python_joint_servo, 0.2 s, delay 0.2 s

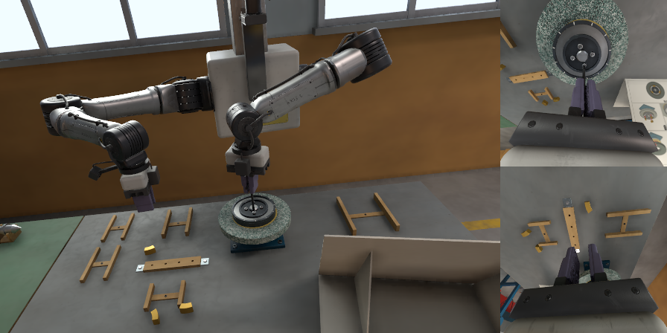R joints 105 67 -102 116 96 -89 -42, 450 -350 181, 0 0 -100, -100 0 0, 19. L joints 114 2 -110 94 113 -70 57, 456 -84 189, 2 0 -100, 45 90 1, 5. Torso joints 280. Base. Camera 1127 -141 627, -87 8 -49, 14 99 -9
right.servo_j([1.836, 1.178, -1.789, 2.019, 1.672, -1.553, -0.740])
right.gripper.move(0.019)
left.servo_j([1.982, 0.043, -1.928, 1.642, 1.965, -1.230, 0.997])
left.gripper.move(0.005)
torso.move(0.280)
base.move(0.000, 0.000, 0.000)

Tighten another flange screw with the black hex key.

left.servo_j([2.078, -0.003, -2.043, 1.637, 2.083, -1.141, 1.894])
left.gripper.move(0.000)
